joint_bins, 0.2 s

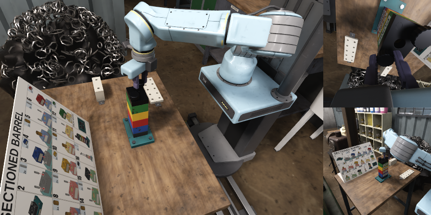R joints -59 61 -88 103 32 99 166, 541 93 227, 0 0 -100, 85 52 0, 28. Torso joints 539. Base. Camera 707 620 667, -29 -63 -72, -93 35 7

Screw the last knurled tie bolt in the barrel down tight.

128 131 125 128 128 134 143 67 128 128 128 128
